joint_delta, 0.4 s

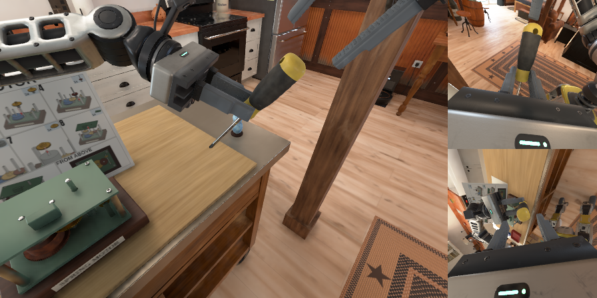R joints 126 32 -90 95 -43 73 -113, 383 4 404, 0 58 -81, 0 -81 -58, 58. L joints 103 65 -94 117 153 -45 119, 383 78 307, 0 -93 -36, -100 0 0, 26. Torso joints 484. Base. Head 18 41. Camera 120 26 455, 72 24 -66, 31 -95 0

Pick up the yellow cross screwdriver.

R463471460557454396525500 L499500499500500501498474 T501 B500500500
